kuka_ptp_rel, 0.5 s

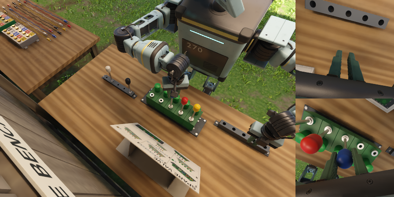R joints 109 15 -83 103 93 -96 -131, 400 -1 231, -1 1 -100, 64 -77 -1, 30. L joints 95 82 -79 120 88 -89 38, 374 408 170, 0 -1 -100, 1 100 -1, 14. Torso joints 472. Base. Camera 811 170 904, -41 -33 -85, -59 81 -3

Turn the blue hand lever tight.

R: PTP_REL {A1 0.95, A2 0.00, A3 -0.81, A4 -0.19, A5 0.78, A6 0.78, A7 60.09}
R: GRIP(0.0)
L: PTP_REL {A1 0.05, A2 0.03, A3 0.04, A4 -0.02, A5 0.04, A6 -0.02, A7 -0.05}
